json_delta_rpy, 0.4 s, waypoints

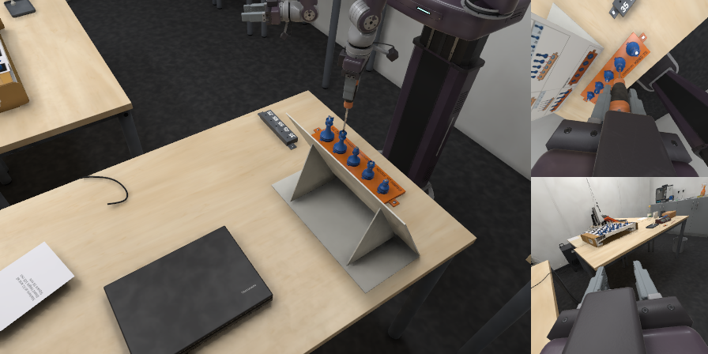R 417 -456 254, 79 -60 -9, -61 -80 0, 50. L 386 82 243, -1 0 -100, -85 -53 1, 31. Base. Camera 1100 761 942, -36 -56 -75, -85 53 0

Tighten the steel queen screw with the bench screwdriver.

{"right": {"position": {"x": 0.2, "y": 0.3, "z": 0.1}}, "left": {"position": {"x": -0.6, "y": -0.1, "z": -3.7}, "rotation": {"roll": -0.1, "pitch": 0.1, "yaw": -25.7}, "grip": 0.30}, "base": {"forward": 0.0, "left": 0.3, "turn_left": 0.0}}
